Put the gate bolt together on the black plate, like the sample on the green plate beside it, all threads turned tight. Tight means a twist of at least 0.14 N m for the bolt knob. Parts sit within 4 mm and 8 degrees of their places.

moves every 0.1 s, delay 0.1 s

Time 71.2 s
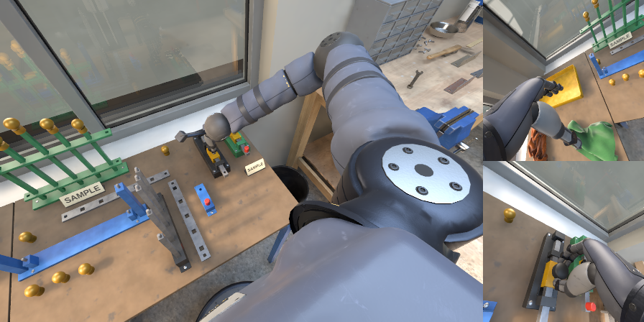C554 R472655375500600500472500596029t515524624i524568626m507568625r490540566l479539560e546562353 L353594211500600500567500426096t515512623i521394624m504394625r487393622l472396602e405596144 E458554

Rt502520494i499494498m499494497r500500497l501500497
Rt502522494i499490498m499491497r500500497l501500497
Rt502520494i499490497m500491497r500500497l501501497
R500500501500507500500t502520494i498488497m500490497r500500497l501500497
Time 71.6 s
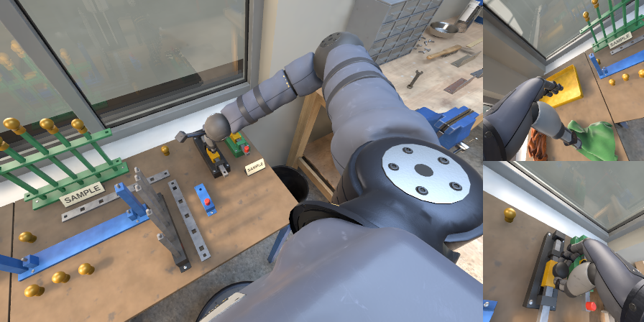C554 R472655374500600500472500596026t515528624i524569625m506568624r490540563l479539557e546562353 L353594211500600500567500426096t515512623i521394624m504394625r487393622l472396602e405596144 E458554

R499500501500518500500r500500497l500500498
R499500500500531500500i498489497r500500497l500500498
R500500500500543500500e467510500
R500500500500550500500m500491497r500501497l500501498
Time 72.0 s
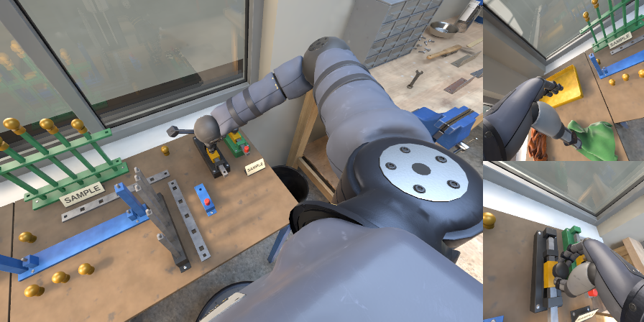C554 R471655375499600500507500600025t515527624i524568625m506567624r490540559l479540554e541564354 L353594211500600500567500426096t515512623i521394624m504394625r487393622l472396602e405596144 E458554

R500500500500552499500
R500500501500552499500
R500500500500552500500r500501499l500501499
R501500500500552500500
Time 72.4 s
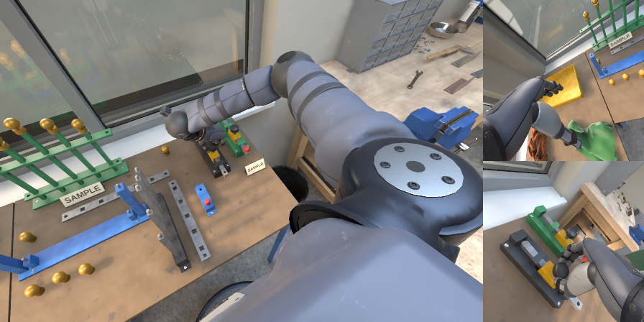C554 R472655375500600500575500566025t515527624i524568625m506567624r490541557l478541552e525570352 L353594211500600500567500426096t515512623i521394624m504394625r487393622l472396602e405596144 E458554

R501500500499551500500
R501500500499551500500r499501499l500501499
R501500500500551500500
R501500501500552500500
